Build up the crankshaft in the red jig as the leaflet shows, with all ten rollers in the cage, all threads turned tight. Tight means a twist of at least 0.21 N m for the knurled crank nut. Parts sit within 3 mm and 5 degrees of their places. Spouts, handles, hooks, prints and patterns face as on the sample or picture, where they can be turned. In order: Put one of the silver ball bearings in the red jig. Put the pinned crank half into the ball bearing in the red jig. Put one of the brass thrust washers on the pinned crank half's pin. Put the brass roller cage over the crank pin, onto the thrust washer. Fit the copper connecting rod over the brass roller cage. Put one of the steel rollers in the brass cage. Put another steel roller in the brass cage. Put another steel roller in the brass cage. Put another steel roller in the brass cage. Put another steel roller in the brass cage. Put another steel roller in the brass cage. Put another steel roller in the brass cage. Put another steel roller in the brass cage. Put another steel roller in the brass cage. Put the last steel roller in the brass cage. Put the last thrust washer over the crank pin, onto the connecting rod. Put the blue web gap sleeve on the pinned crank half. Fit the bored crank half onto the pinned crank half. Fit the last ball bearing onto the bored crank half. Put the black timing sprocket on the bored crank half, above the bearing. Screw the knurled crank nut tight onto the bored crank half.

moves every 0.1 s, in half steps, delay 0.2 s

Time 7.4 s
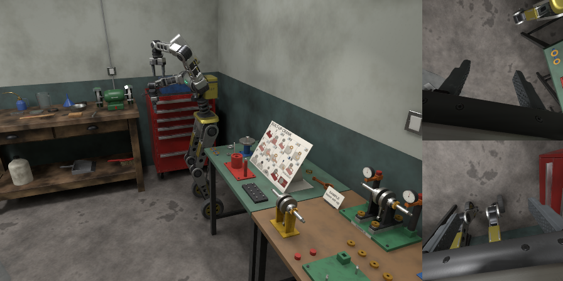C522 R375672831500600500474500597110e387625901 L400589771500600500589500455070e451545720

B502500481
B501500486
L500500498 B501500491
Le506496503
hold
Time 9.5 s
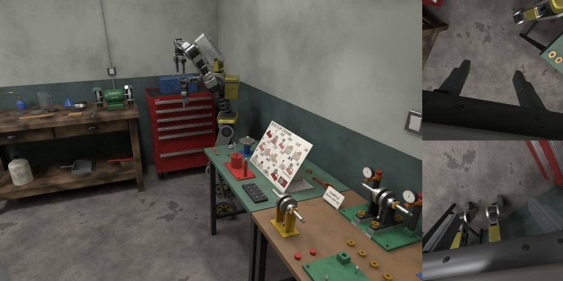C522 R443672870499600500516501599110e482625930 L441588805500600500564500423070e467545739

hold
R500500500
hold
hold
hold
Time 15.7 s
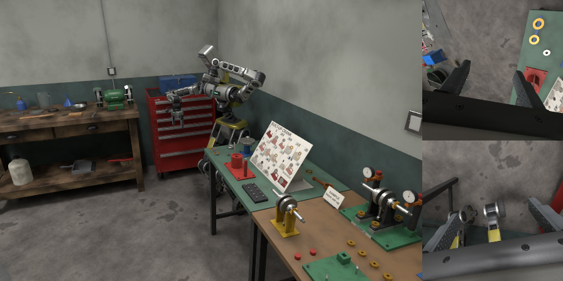C522 R428692786500600500434500575110e408646855 L489611702462588473590542509070e578591702

L539506402485488526500
L543508403485488524500
L550512404488486519500
L556516406490486515500
L559520413493486509500
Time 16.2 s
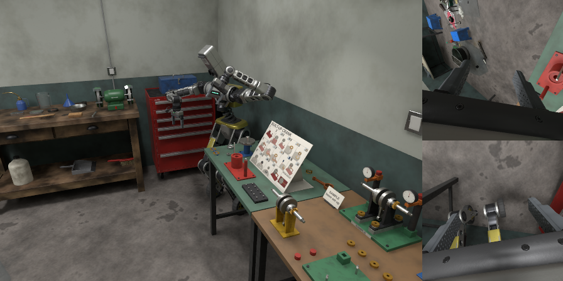C522 R428692786500600500434500575110e408646855 L500613675445571455575565510070e593613701

L565522417496486503500
L572526422500486500500
L578530427504484497500
L586536440507480489500
L594536457510478485500
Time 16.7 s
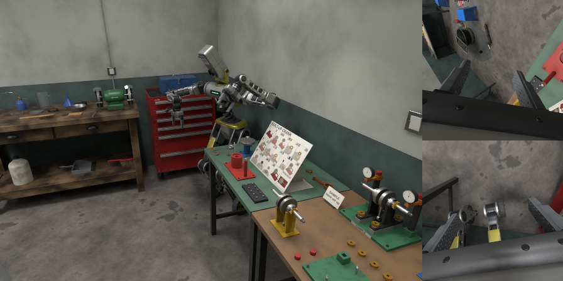C522 R428692786500600500434500575110e408646855 L518620651448566446570569518070e600627705

L596536478514478482500
L596536494517478478500
L590534509515478476500
L586532519517478476500e503522506
L590530523517480474500e507518509
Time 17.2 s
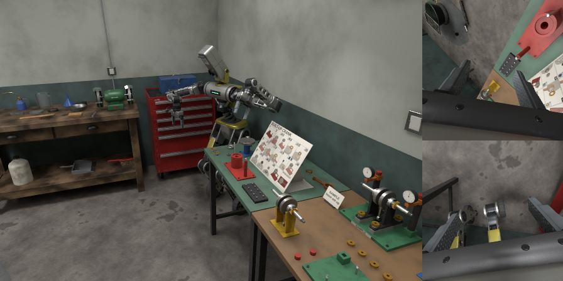C522 R428692786500600500434500575110e408646855 L544630644471579447575554540070e604632708

L596528524519482476500
L604526523519484478500
L609520516517490480500e523504525
L610516510516496486500e528496532
L608512506515500490500e528488532
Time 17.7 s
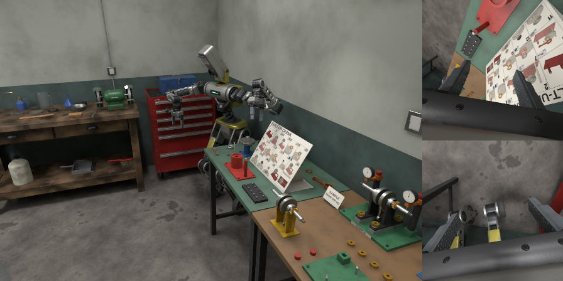C522 R428692786500600500434500575110e408646855 L570637649498591458575529559070e608636713

L607506499513504494500e525488529
L605504495510508497500e516488518
L606502493510508499500e510488513
L606504493510508499500e507482507
L606502493510510497500e507470507
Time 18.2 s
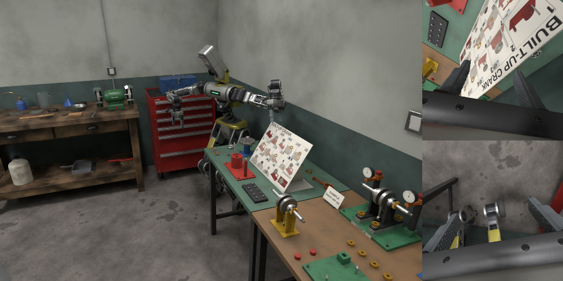C522 R428692786500600500434500575110e408645855 L600640649503595470579517559070e613633719

L604504493510510497500e506460501
Re500500498 L600518492510506497500e502460500
L591540495512502500500e498462502
L568566503512496500500e505478511
L541590509512490500500e511496522
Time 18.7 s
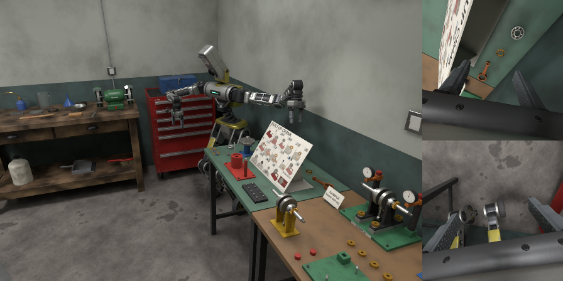C522 R428692786500600500434500575110e408645855 L631644648501598482583509555070e614624720

L519602512510486501500
L504606513510484503500
L498606514510484503500
L498606514510484501500
L498604514510484501500e498526498
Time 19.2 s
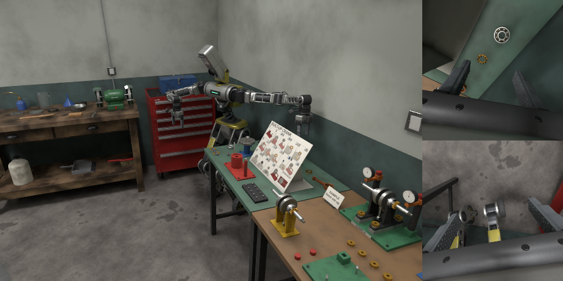C522 R428692786500600500434500575110e408646855 L636669651501600492576505564070e617626724

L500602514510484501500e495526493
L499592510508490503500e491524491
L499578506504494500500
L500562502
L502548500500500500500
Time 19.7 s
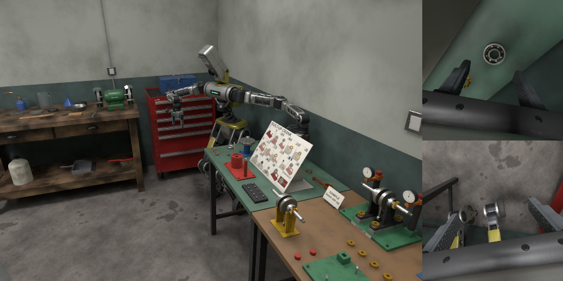C522 R428692786500600500434500575110e408646855 L636696654500600500568500574070e615633722

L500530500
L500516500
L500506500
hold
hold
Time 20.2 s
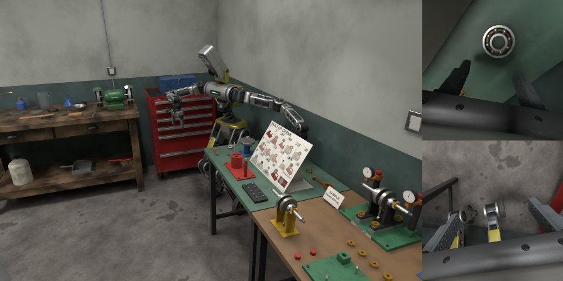C522 R428692786500600500434500575110e408646855 L636706654500600500567500574070e614634721

hold
L500490500
L500476500
L500454500
L500436502
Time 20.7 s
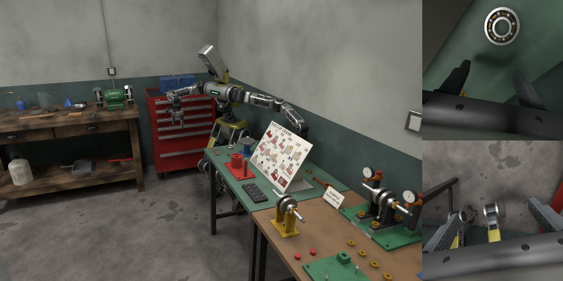C522 R428692786500600500434500575110e408646855 L636704654500600500567500574070e615633721

L500424502e508486513
L500420500
L500436500
L500456500
L500476500
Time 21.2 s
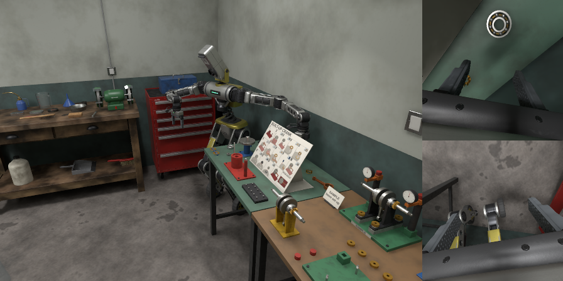C522 R428692786500600500434500575110e408646855 L636686654500600500567500574070e616629724

L498488498
hold
L500500500
hold
hold
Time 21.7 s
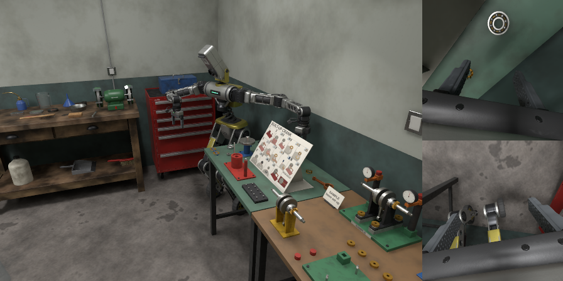C522 R428692786500600500434500575110e408646855 L636681654500600500567500574070e616628723

L500486500
L500470500
L500444500498500498500
L500422498495500495500e502486502
L502406496487500490500e506486513
L503396494480498485500e511484522
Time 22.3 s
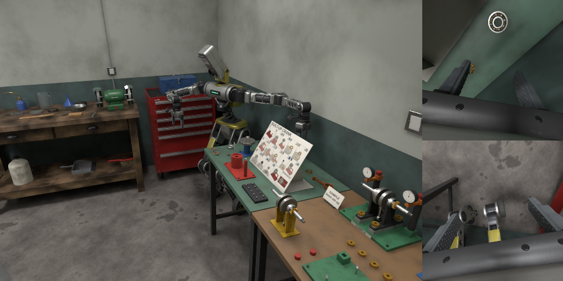C522 R428692786500600500434500575110e408646855 L636669654502600498567500574070e616625724

L487396490476494483500e511484522
L468404486476486485500e508476517
L442430479479476493500e501476506
L418458476484470502500e495474493
L407478474487468506500e490484485
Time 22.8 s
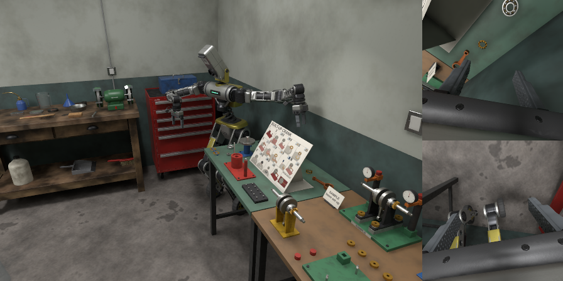C522 R428692786500600500434500575110e408645855 L627643650515596478557510582070e619620728

L406486476489466509500e487494478
L407492482491464509500e486490480
L408498490493464509500
L413506503493464507500e490494485
L417512516495464505500e493486493
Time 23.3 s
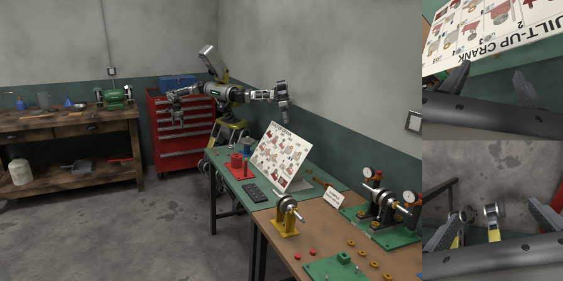C522 R428692786500600500434500575110e408646855 L604640646516595475530520593070e615616723

L424522531499464506500e496482500
L428530545501464506500e498482502
L432538558503464504500e501476510
L437546571506464503500e499478508
L438548577508462503500e500492502
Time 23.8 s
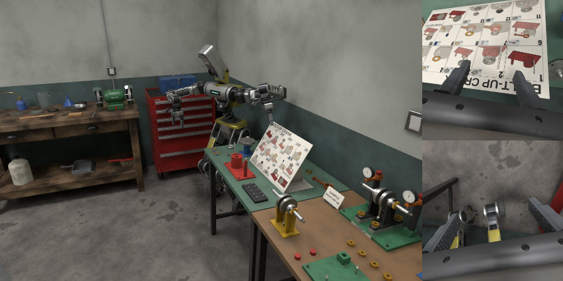C522 R428692786500600500434500575110e408646855 L583647656521596480496521598070e614611723

L440550577507462505500e499504496
L438552577507464505500e495504491
L438550579510464503500e492506485
L438550579510464503500e489512478
L438550579508464503500
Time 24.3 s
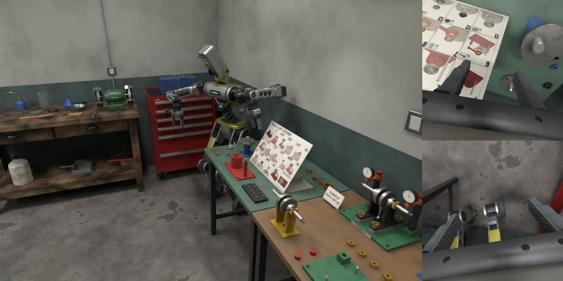C522 R428692786500600500434500575110e408646855 L566661677523597494463514592070e613611721

L438550579508462503500
L438550579510462503500
L438550579510464503500
L438550579508464503500
L436550579508464503500
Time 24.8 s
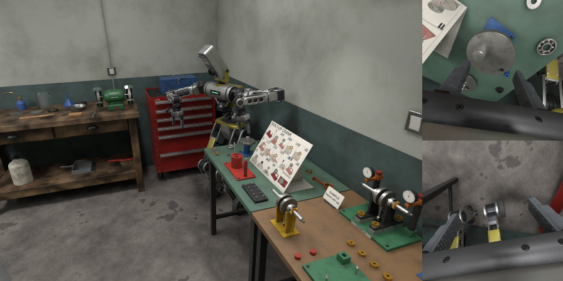C522 R428692786500600500434500575110e408645855 L549675699520598509434506575070e607616713

L436550577508464503500
L443554569508466503500
L450560562508470501500
L464566544504480500500
L479568522502488502500
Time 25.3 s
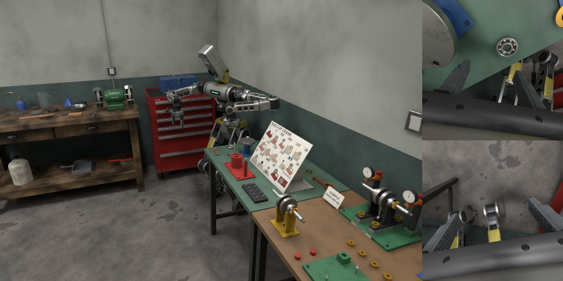C522 R428692786500600500434500575110e408645855 L533690719514597522414501550070e597628702

L493560507
L500550502
L500532500
L500516498
L500506500
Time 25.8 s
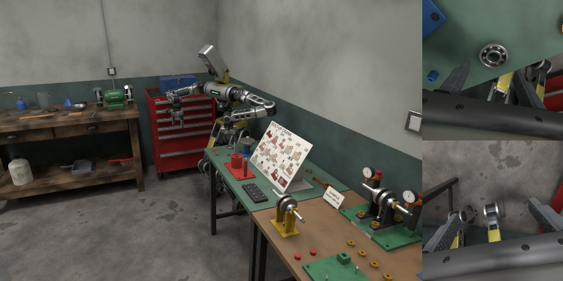C522 R428692786500600500434500575110e408645855 L530704722512597523411500546070e593634700

hold
hold
hold
L502512500
L502524500
L502528500
